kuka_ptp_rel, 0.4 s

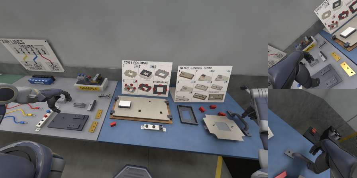R joints 61 67 -52 48 15 -82 62, 495 -676 78, -1 0 -100, 6 -100 0, 30, tips 15 24 124, 24 69 126, 6 69 126, -10 40 66, -21 39 60. L joints 103 70 -61 115 79 -87 3, 362 427 200, 0 1 -100, -100 0 0, 61, tips 15 -9 124, 24 -84 125, 7 -84 125, -10 -41 66, -21 -39 59. Torso joints 592. Base. Head 7 43. Camera 115 10 596, 72 9 -68, 12 -99 0

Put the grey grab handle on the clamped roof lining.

R: PTP_REL {A1 0.46, A2 -2.21, A3 -2.05, A4 -0.61, A5 0.07, A6 3.14, A7 1.97}
R: GRIP(24.2)
R: SET_thumb({thumb_x -0.5, thumb_y 5.0, thumb_z -0.4})
R: SET_index({index_x -0.1, index_y -4.6, index_z -0.1})
R: SET_middle({middle_x -0.1, middle_y -4.7, middle_z -0.1})
L: PTP_REL {A1 -0.02, A2 0.05, A3 0.05, A4 -0.02, A5 0.05, A6 -0.03, A7 0.01}
L: GRIP(60.3)
